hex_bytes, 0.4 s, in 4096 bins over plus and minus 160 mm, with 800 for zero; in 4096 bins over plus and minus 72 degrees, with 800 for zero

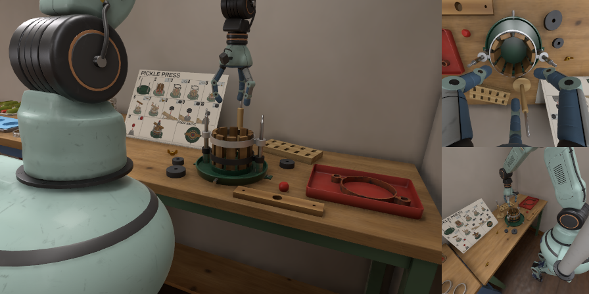R 44 143 863, 0 100 0, -59 0 81, 78, tips 0 -53 147, 38 22 147, -38 22 147. Base. Camera 366, 1 32 95, 100 -2 0

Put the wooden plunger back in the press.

7478C9762800800800AD98008B58017857BF80187B7BF801800800800
